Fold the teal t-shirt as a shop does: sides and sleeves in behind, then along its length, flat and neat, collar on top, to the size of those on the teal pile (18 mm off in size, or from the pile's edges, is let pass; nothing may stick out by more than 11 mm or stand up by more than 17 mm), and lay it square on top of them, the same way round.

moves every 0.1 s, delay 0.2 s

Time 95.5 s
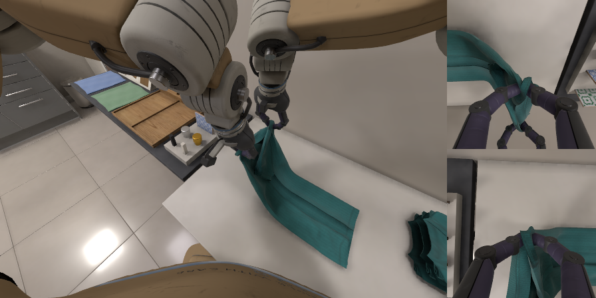C549 R536576340522594527578500437002t500501645i500520645e557498283 L512576311525591531422500563001t500509645i500492645e443498294 E505549

hold
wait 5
B498497500
B491488500
B483476499
B477467499
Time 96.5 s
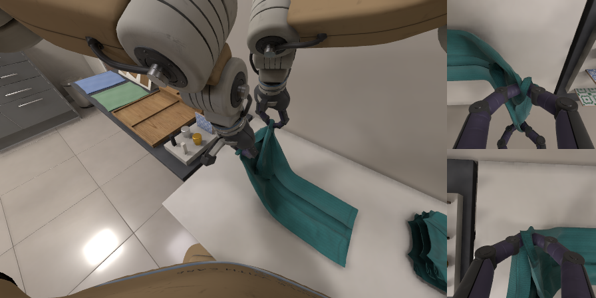C549 R536576340522594527578500437002t500501645i500520645e557498282 L512576311526591531422500563001t500509645i500492645e444498293 E505549

B475463499
B475464499
B480472500
B487482500
hold
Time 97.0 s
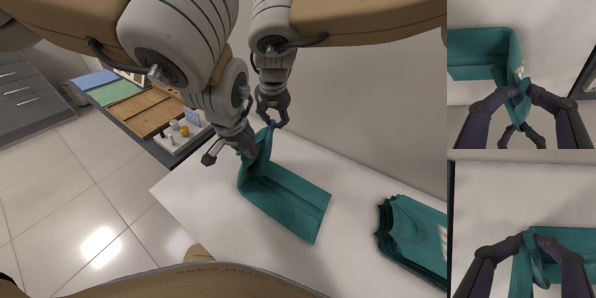C549 R536576340522594528578500437002t500501645i500520645e556498283 L512576311525591532422499563001t500509645i500492645e442498294 E505549

hold
hold
hold
hold
hold
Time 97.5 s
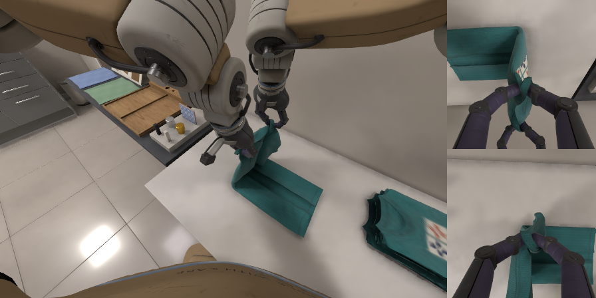C549 R536576340522594527578500437002t500501645i500520645e557498282 L512576311526592531422500563001t500509645i500492645e443498293 E505549

hold
hold
hold
hold
hold
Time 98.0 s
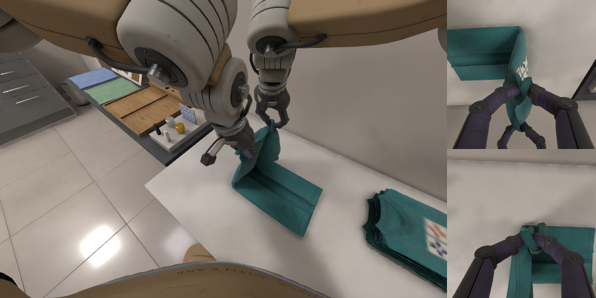C549 R536576340522594527578500437002t500501645i500520645e557498282 L512576311525591531422500563001t500509645i500492645e443498294 E505549

hold
hold
hold
hold
hold
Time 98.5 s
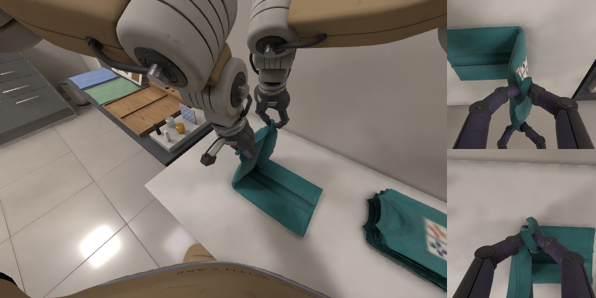C549 R536576340522594527578500437002t500501645i500520645e557498282 L512576311525591531422500563001t500509645i500492645e443498294 E505549

hold
hold
hold
hold
hold
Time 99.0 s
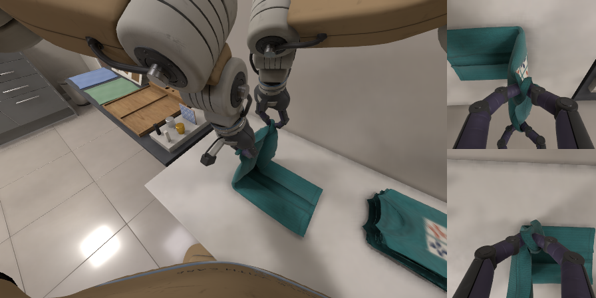C549 R536576340522594527578500437002t500501645i500520645e557498282 L512576311525591531422500563001t500509645i500492645e443498294 E505549

hold
hold
hold
hold
hold
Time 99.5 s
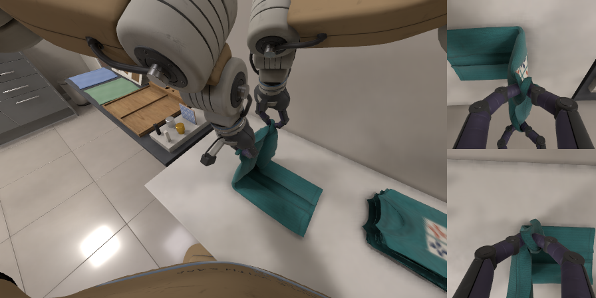C549 R536576340522594527578500437002t500501645i500520645e557498282 L512576311525591531422500563001t500509645i500492645e443498294 E505549

hold
hold
hold
hold
hold
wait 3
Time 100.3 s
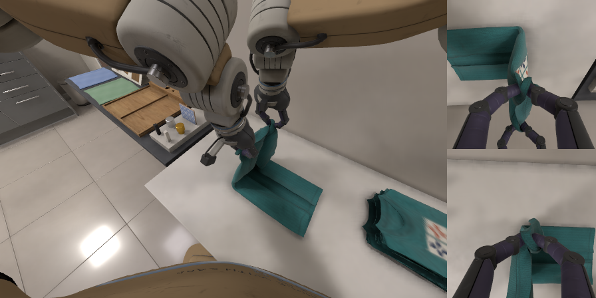C549 R536576340522594527578500437002t500501645i500520645e557498282 L512576311525591531422500563001t500509645i500492645e443498294 E505549

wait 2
R498499496499500501500 L499499498
R495499493 L498500496
R493500492498500502500e496498498 L498500495
R492500491497500502500e495497497 L497501495
R492500489497500502500 L497501495
R491500489497500503500 L497501494499500501500
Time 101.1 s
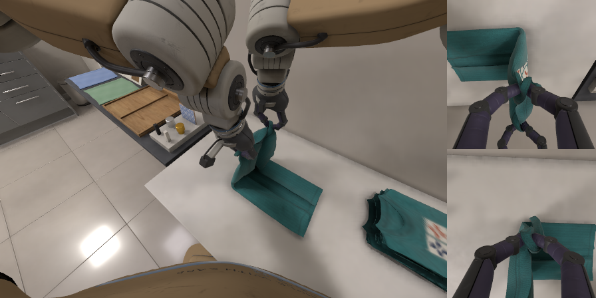C549 R534576338520594526578500437002t500501645i500520645e556497282 L511576310525591531422500563001t500509645i500492645e443498294 E505549

R491500489496500503500 L497501494
R491501489496500503500 L497502494
R491501490497500503500 L497501495
R491500490497500503500 L497501495
R493500491497500502500 L498501495
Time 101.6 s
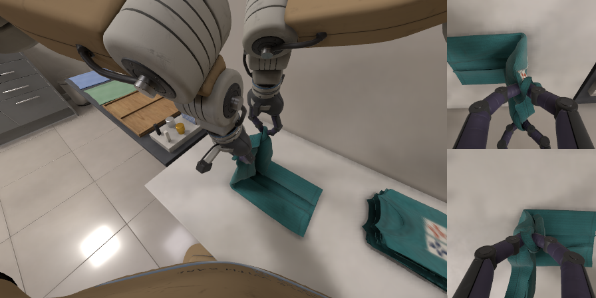C549 R529577333516597520578500437002t500501645i500520645e556497281 L510578308525592531422500563001t500509645i500492645e442498294 E505549

R494500493498500501500 L498500496
R497500496499500501500 L499499497499499501500
hold
R500499498 L500499499500500500500
L500499499
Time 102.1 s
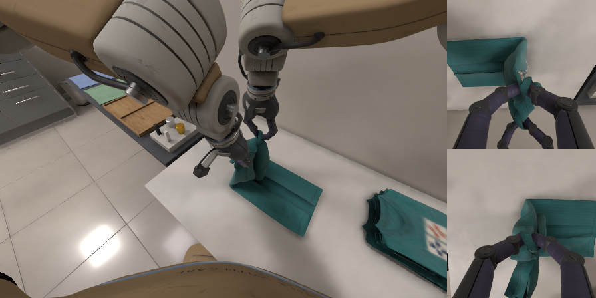C549 R525578330513598516578500437002t500501645i500520645e555497282 L509579306524592530422500563001t500509645i500492645e442498294 E505549

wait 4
L500499498
hold
hold
hold
R503503497 L503502497
R505507495 L505506495
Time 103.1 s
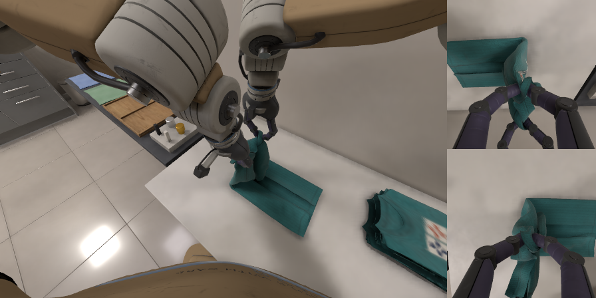C549 R525578330513598515578500437002t500501645i500520645e555497282 L509579306524592530422500563001t500509645i500492645e442498294 E505549

R506511494 L507510494
R507513493 L509511493
R508514493 L509512492
R508514492 L509512492
R508514492 L509512492
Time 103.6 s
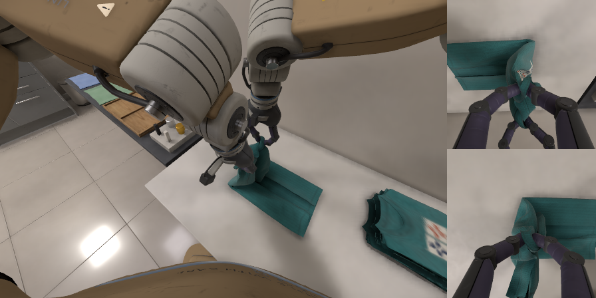C549 R527583328512598515578500437002t500501645i500520645e559499283 L512583304524592530422500563001t500509645i500492645e447501295 E505549

R507513493 L509511492
R506511494 L507509493
R505508495 L505507495
R503504496 L503504496
hold
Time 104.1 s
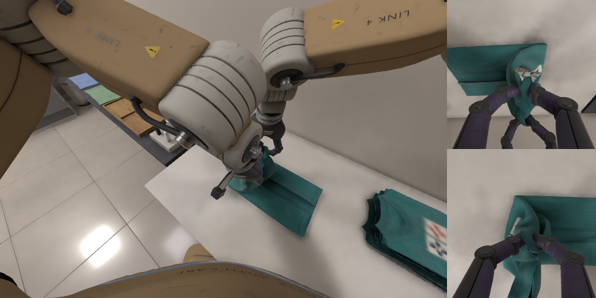C549 R531591325512598516578500437002t500501645i500520645e565502286 L516590300524592530422500562001t500509645i500492645e454505295 E505549

hold
R499499499
hold
hold
hold
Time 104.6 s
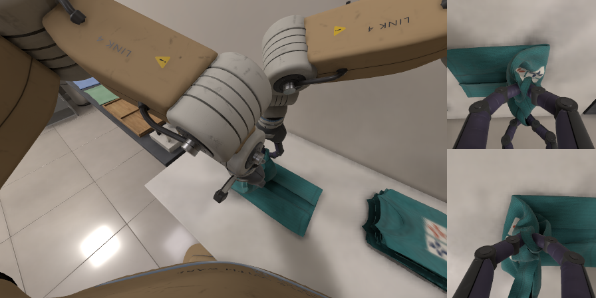C549 R532592324512598515578500437002t500501645i500520645e566502286 L517591300524592530422500563001t500509645i500492645e455506295 E505549

hold
R502501498501500499500 L501500498500500499500
R505504498 L502502498
R508506499501500498500 L504504497500500499500
R509506500502500497500 L505505497
R510507500503500497500 L505506496499500499500
R512507501503500497500 L505506496499500498500
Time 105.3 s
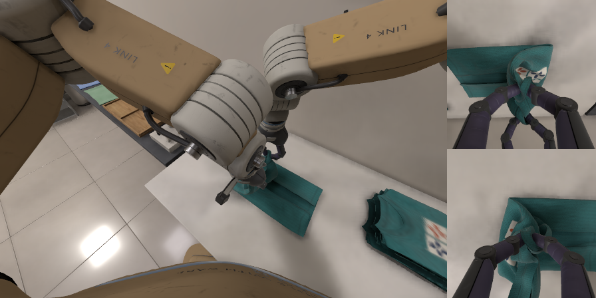C549 R535595324515597517578499437002t500501645i500520645e566503287 L519593299525592530422501563001t500509645i500492645e456507295 E505549

R512506503502500497500 L506506497
R512506504502500497500 L507506497500500498500
R512505505503500497500 L507506497499500498500
R511503505502500497500 L507505498499500498500
R510502506502500497500 L507505499500500498500
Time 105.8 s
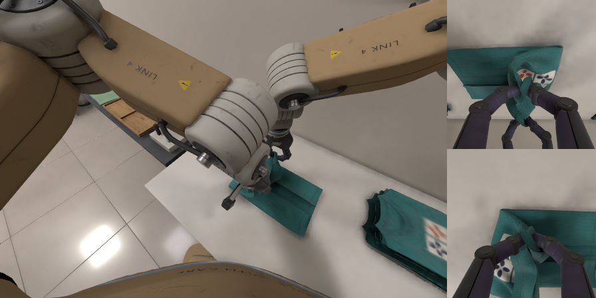C549 R541599326520596521578498437002t500501645i500520645e568505288 L522597298528592529422504562001t500509645i500492645e458510295 E505549

R510502506502500497500 L506504499500500498500
R508501505502500497500 L505502500
R506500504502500498500 L504501500
R503499502 L502501499
hold
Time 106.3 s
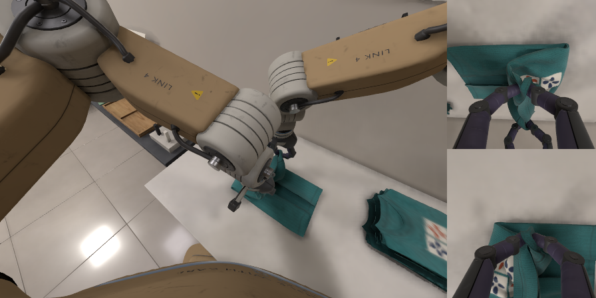C549 R547600330525594525578496437002t500501645i500520645e568506289 L526600298530591528422506562001t500509645i500492645e460513296 E505549

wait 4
R499499499 L499498499
hold
hold
hold
E493500
E471500
E440500
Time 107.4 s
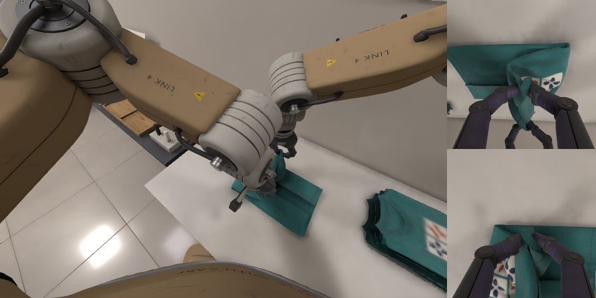C549 R547601330525594525578496437002t500501644i500520645e568506289 L526600298530591528422506562001t500509645i500492645e460514296 E505549

E406500
E379500
E363500
E361500
E374500
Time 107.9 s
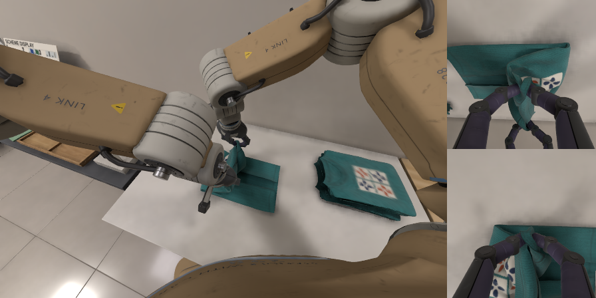C549 R501601341513594533597496474002t500501644i500520645e538506311 L495600303516591538403506525001t500509645i500492645e436514274 E481549

E399500
R500498499 E432500
hold
hold
hold
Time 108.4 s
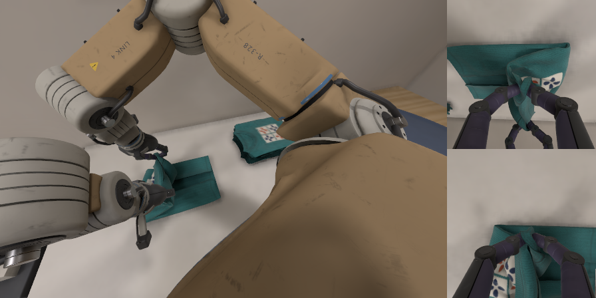C549 R439600323492594534595496532002t500501644i500520645e486506318 L455600288492591541405506468001t500509645i500492645e422514231 E447549

hold
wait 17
R499499498 L499499498 B499499500
R496499497 L496499497 B498496500
R495499497 L494499496 B496494500
R493499497 L493499496 B495493500
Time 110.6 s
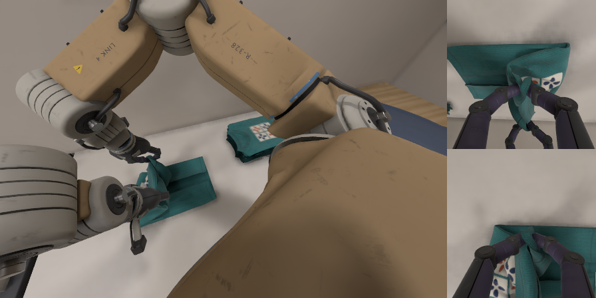C549 R436601321491594534594496534002t500501644i500520645e483506317 L453600286491591540406506465001t500509645i500492645e422514229 E446549

R490498495 L491498495 B493491500
R488498495 L488498495e489498491 B492489500
R489498494 L488499494e488498490 B492488500
R488499495 L487499494e488500490 B492488500
R487499495 L488499495e487501490 B492488500
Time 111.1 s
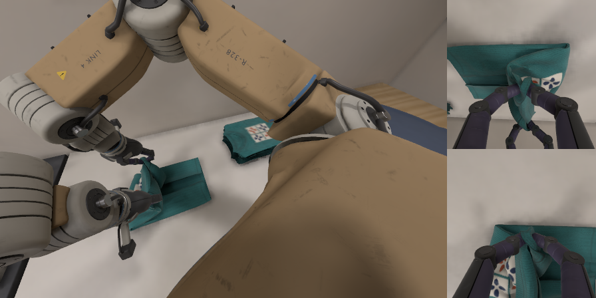C549 R431600319492594534594496534002t500501644i500520645e480508314 L448600285492591541406507465001t500509645i500492645e417513226 E446549

R488499494 L488499494e489501491 B492488500
R489498495 L489499495e489501491 B493489499
R491498496 L491499496e491501492 B494491499
R492499496 L492499496e493501494 B495492500
R495499497 L494498496e494501495 B496494500
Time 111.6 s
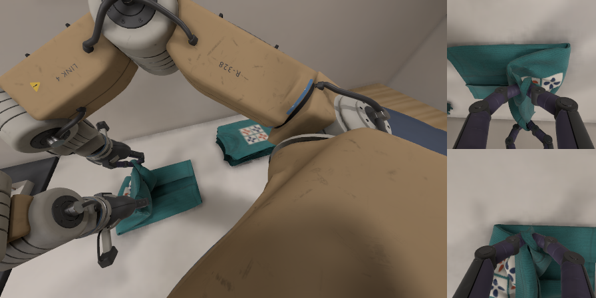C549 R424600317492594534594496534002t500501644i500520645e476511307 L441600282492591541406507465001t500509645i500492645e412513221 E446549

R498499498 L497498498e495501496 B497497500
Le498500498
hold
L501499499
R501498500
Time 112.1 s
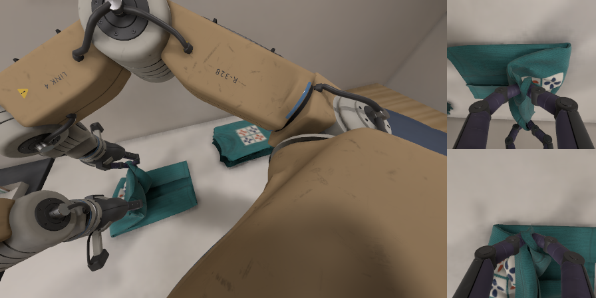C549 R421600315491594534594496534002t500501644i500520645e475512305 L438599281491591540406507465001t500509645i500492645e410513219 E446549

hold
hold
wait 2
Le497506500
Le494513500
Le493517500
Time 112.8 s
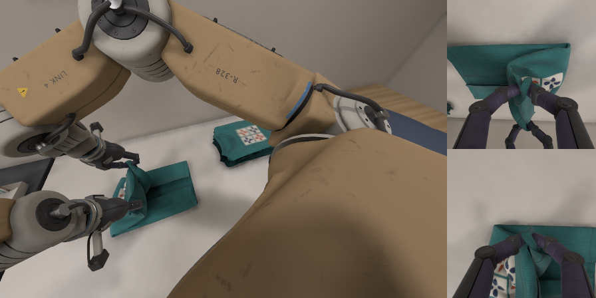C549 R421600316491594534594496534002t500501644i500520645e475512305 L438600281491591540406506465001t500509645i500492645e410513219 E446549

R504500500500500501500 L503500500
R507501502499500503500 L507502501
R510503503498500504500 L510503503
R511504503498500505500 L511504503
R512504504498500506500 L512505503
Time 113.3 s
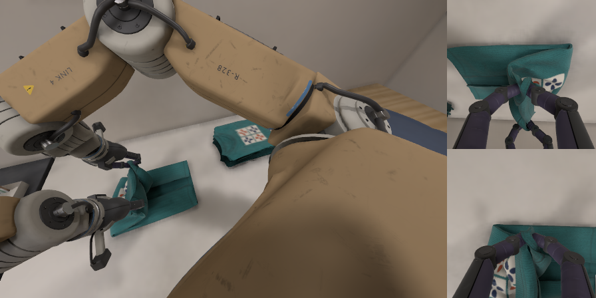C549 R423601316490593534594498534002t500501645i500520645e476511308 L440600281492591540406507465001t500509645i500492645e409518220 E446549

R513504503498500507500 L513506503
R514505503497500507500 L514506504
R514505504497500506500 L515506504
R514506504498500506500 L514506503
R514506503498500507500 L514506503
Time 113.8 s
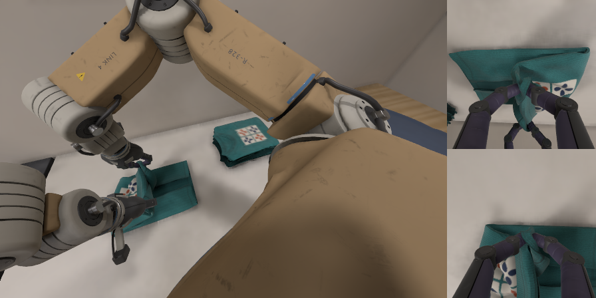C549 R428604318479593530593510534002t500501645i500519645e483510320 L446603283491591540406506465001t500509645i500492645e414520225 E446549

R513505503497500506500 L513505503
R512504503497500505500 L512504502
R510504502498500505500 L510504502
R508503501499500504500 L509503502e504510505
R505501500 L506501500e500509502
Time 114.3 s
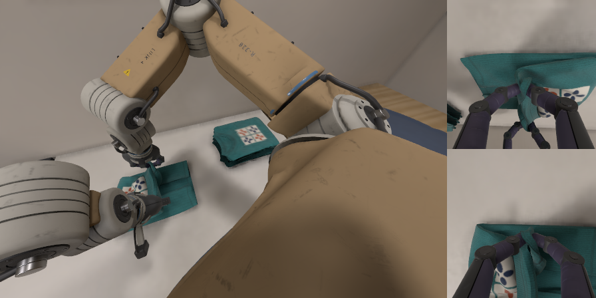C549 R435607320468591525591523534001t500501645i500519645e490511330 L453607286491591540406506465001t500509645i500492645e419523230 E446549

R502499499500500501500
hold
L500499499
hold
R500499499 L500499498 B500499500
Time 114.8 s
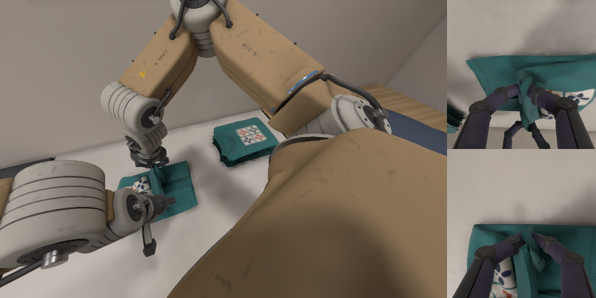C549 R437608321464590524590527533001t500501645i500519645e492512333 L455609286491591540406506465001t500509645i500492645e420525232 E446549

R498499498 L498499498 B499498500
R497499498 L497499498 B498497500
R496498497 L496498497 B497496500
R494498496 L494498496 B496495500
R493498496 L493498496 B495494500
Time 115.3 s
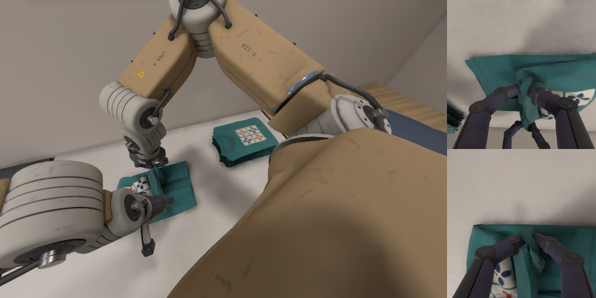C549 R436609320464590524590527533001t500501645i500519645e492512333 L454609286491591540406506465001t500509645i500492645e420526231 E446549

R491498496 L492499495 B495492500
R491499495 L490499495 B494491500
R490499495 L489499495 B493490500
R489499494 L489499494 B493489500
R488498494 L488499494 B492489500
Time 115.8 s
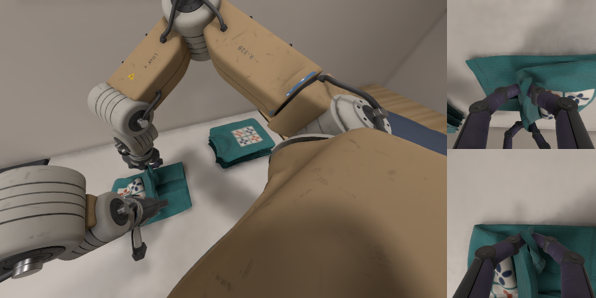C549 R432609319464590524590527533001t500501645i500519645e489513330 L450609285491591540406506465001t500509645i500492645e416526228 E446549

R486498494 L486499494 B491488499
R486498494 L486498493 B491487499
R486499494 L486498494 B492487500
R485499493 L485499494 B491486500
R485498494 L485499493 B491486500
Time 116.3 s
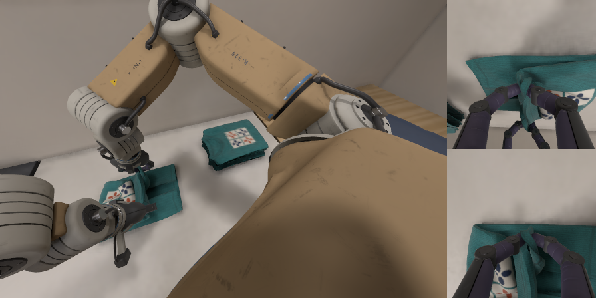C549 R424608316464590524591527533001t500501645i500519645e485514326 L443609282491591541406506466001t500509645i500492645e410526224 E446549

R486498494 L486499493 B491487500
R485499493 L485499493 B490487500
R485498493 L485499493 B490486500
R486498493 L486498494 B491486500
R487499495 L487498495 B492487500
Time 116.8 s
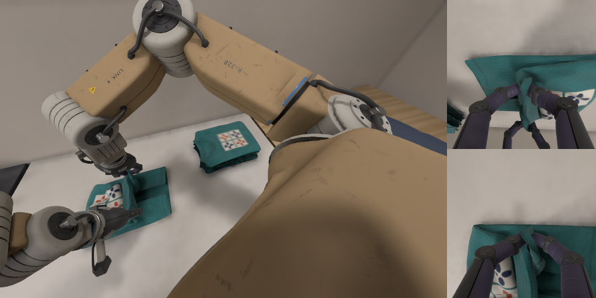C549 R416609313465590524591527533001t500501645i500519645e480517320 L434609279491591540406506465001t500509645i500492645e404526217 E446549

R487499495 L486499494 B492488500
R488498495 L487499494 B492489500
R489498495 L489498494 B492490499
R490499495 L491498495 B493490499
R491499496 L492499496 B494491500
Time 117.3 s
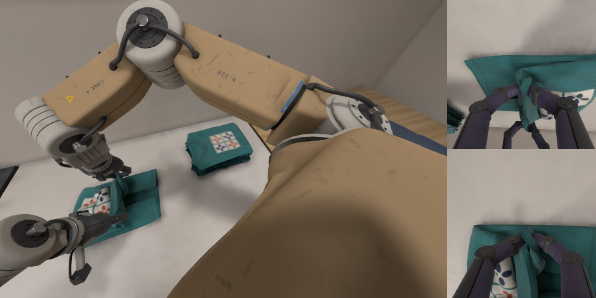C549 R408608310465590524591527533001t500501645i500519645e476519314 L426609276491591540406506465001t500509645i500492645e399527211 E446549

R492499497 L492499497 B495492500
R494498497 L494499497e497497494 B496494500
R496498497 L495499497e498498496 B497495500
R497498497 L497498497 B497496500
R498499499 L498498499 B498497500
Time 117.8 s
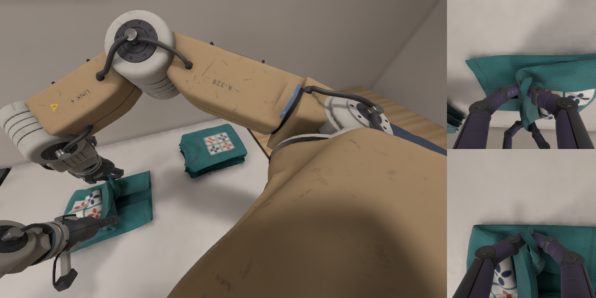C549 R403609308464590524591527533001t500501645i500519645e474521309 L421609274491591540406507465001t500509645i500492645e397526207 E446549

R500499499
L500499499
hold
hold
hold
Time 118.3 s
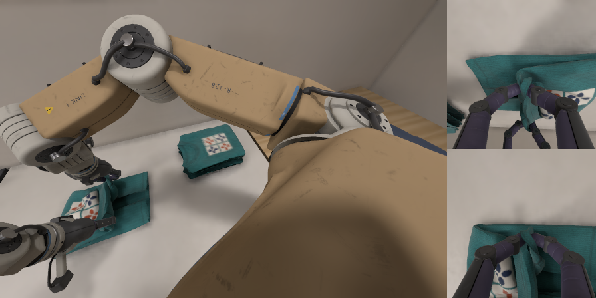C549 R402609308464590524590527533001t500501645i500519645e473522308 L420609274491591540406506465001t500509645i500492645e396526206 E446549

R503498501500500502500 L503499500499500503500
R505498501499500503500 L504499501498500505500
R507499502498500504500 L505499502497500507500
R507499502498500504500i500486496 L506499501497500509500
R508498502498500505500 L507499501497500510500
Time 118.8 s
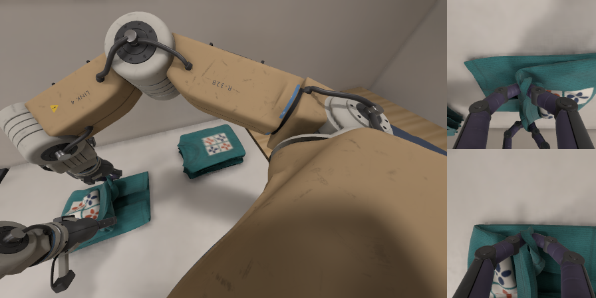C549 R402609308462589524590529533001t500501645i500519645e474521310 L421609274488591539406503465001t500509645i500492645e398525208 E446549

R508498503498500505500 L507499502496500511500e524489526
R508498503498500505500 L507499502496500511500e526490526
R508498503498500505500i500486495 L506499502496500511500t500487494i500517492e526494524
R507498502498500505500 L506499501496499510500t500489495i500516493
R507498501498500505500 L506499500497499509500
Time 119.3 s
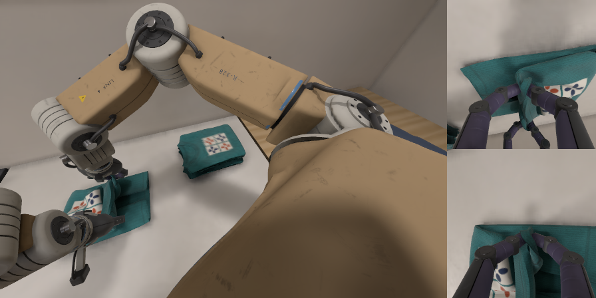C549 R406608309454587521587538532001t500501645i500519645e478520318 L423609275472590533407483466001t500510645i500492645e409521221 E446549

R506498501499500504500 L505499500497500508500
R505498501499500503500 L504499501498500507500e514507512
L503499500
hold
hold
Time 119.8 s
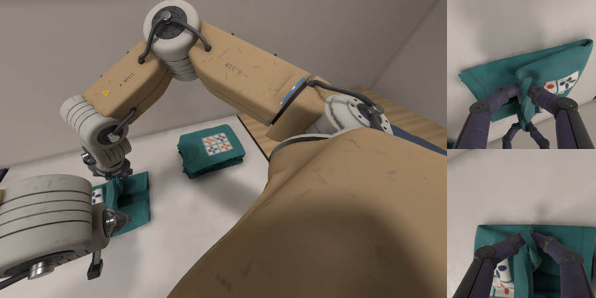C549 R408608310448583518583546530001t500501645i500519645e482520325 L425609275458586528412467467001t500510646i500493645e420521230 E446549

hold
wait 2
R497496498500500501500 L497496497
R494492497 L493492496500500499500e494490493
R491490495500500501500 L490490495500500498500e492483489
R490489494500500501500 L489489495e492481488
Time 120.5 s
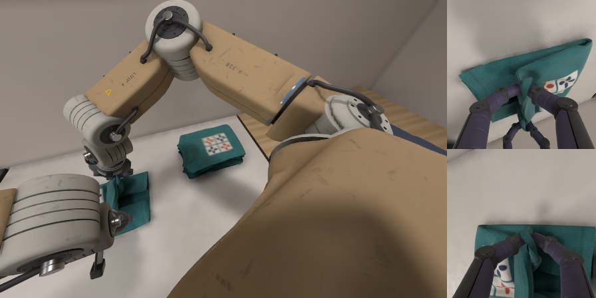C549 R408608310447583518583547530001t500501645i500519645e482520325 L424609275457586528412466467001t500510646i500493645e420521230 E446549

R489488495500500502500 L488488494501500498500e491481486
R488487495 L487487494501500497500e489484484
R487486494499500502500 L485485493e487484481
R486485494499500502500 L485485493501500498500e487487481
R486485494 L485485493501500497500
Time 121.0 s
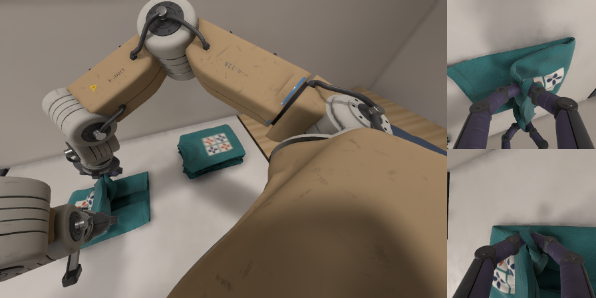C549 R402602308445582518582548530001t500501645i500519645e480518321 L418603273460587529411470467001t500510646i500493645e416511223 E446549

R485484494500500502500 L484484493501500497500
R485485493 L484484493501500498500
R485485493499500502500 L484484493501500498500
R485484494499500503500 L484484493500500497500
R486484495 L484484494500500497500
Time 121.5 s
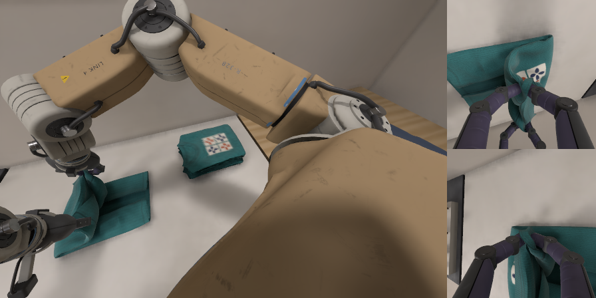C549 R393595305443581517581551530001t500501645i500519645e478516316 L409596270464588531409474466001t500510646i500493645e408505212 E446549

R486485494500500502500 L485484494501500498500
R486485494500500502500 L485484494501500498500
R488486495499500502500 L487486494501500498500
R489486496499500502500 L487487495
R489487496500500502500 L488487495501500499500
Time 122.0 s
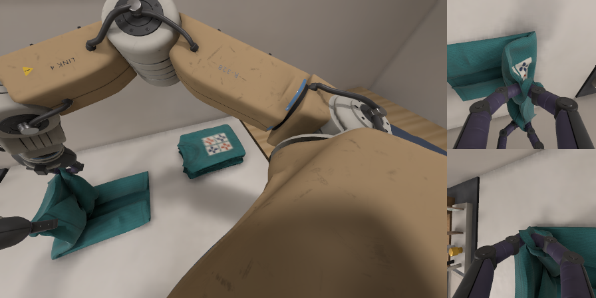C549 R385587302441579516579554529001t500501645i500519645e476515310 L400588266468589532408480466001t500510646i500493645e403502200 E446549

R490489496500500502500 L489488495500500498500
R492490496 L491490496500499498500
R494491497 L493491497
R498494499500500501500 L497494498
L500497499500500500500
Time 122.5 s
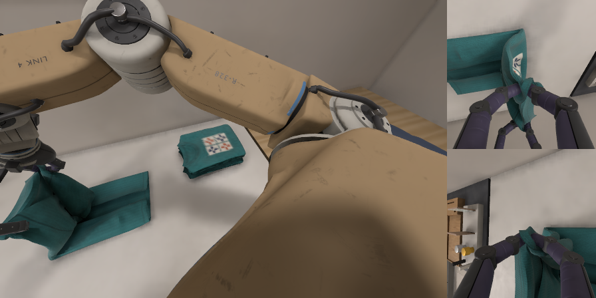C549 R378581300439578515578556528001t500501645i500519645e474515304 L394582264472590533408483466001t500510646i500493645e400501193 E446549

hold
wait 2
R502499500
R502499501 L502499501
hold
R503499501
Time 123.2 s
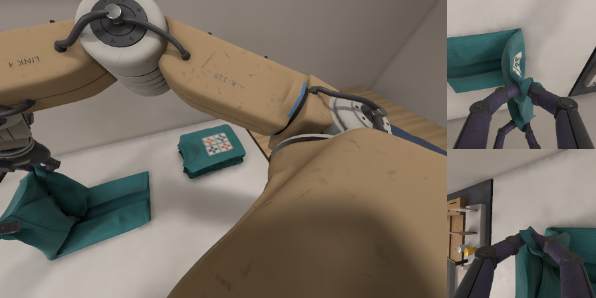C549 R377580299438577515577557528001t500501645i500519645e473515303 L392581263472590533408484466001t500510646i500493645e400501191 E446549

hold
hold
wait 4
Le496507501
Le493512501
R503501501 L504500501
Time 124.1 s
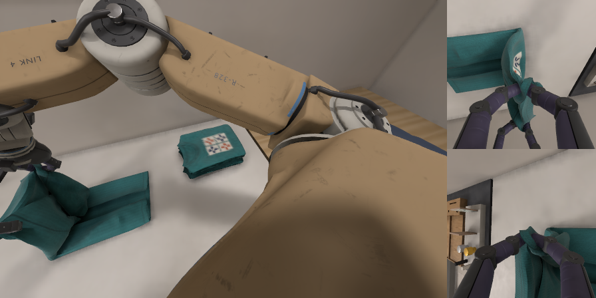C549 R377580300438577515577557528001t500501645i500519645e473515303 L392581264472590533408484466001t500510646i500493645e400501192 E446549

R506504502 L507503502500500501500
R510505503500500499500 L510506503
R512507504 L511508503500500502500
R512508504500500499500 L512509503
R512510504500500499500 L513509504499500502500
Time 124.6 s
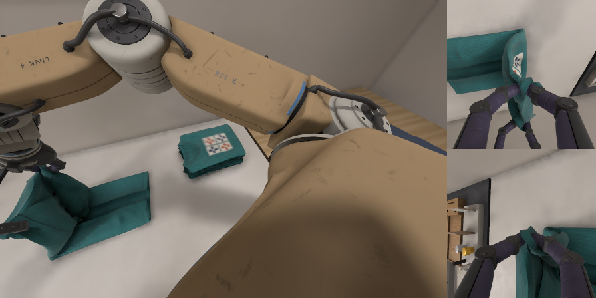C549 R379582300439577515578556529001t500501645i500519645e474515305 L394583264471590533408483466001t500510646i500493645e399504194 E446549

R513511504501500499500 L514510504
R515511505501500498500 L515512505499500502500
R515511505 L516512505499500502500
R516512505500500498500 L517513505499500502500
R516512505 L517513504500500502500
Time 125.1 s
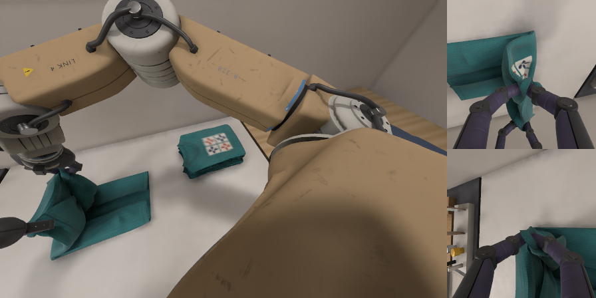C549 R385588302440579516579554529001t500501645i500519645e476516311 L401589267468589532408479466001t500510646i500493645e401506201 E446549

R516513505501500498500 L516512504500500502500
R516513505 L517513505499500502500
R516513505501500498500 L517513505499500503500
R517512505 L517513505
R516511505500500498500 L517512505499500502500
